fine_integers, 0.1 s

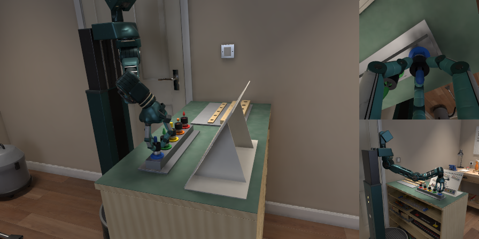R 460 -436 951, 0 0 -100, -84 -53 0, 27, tips 0 -21 152, 19 11 151, -19 11 152. Base. Camera 905 -1141 1332, -41 85 -33, 91 42 -7
45967,-43565,95078,27499,-15139,20,2711,0,-2127,15164,1949,1125,15119,-1887,1089,15206,0,0,0

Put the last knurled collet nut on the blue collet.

45980,-43576,94766,26414,-16963,8,1240,0,633,13597,-1358,-579,12820,1410,-1009,12811,-6,3,-4
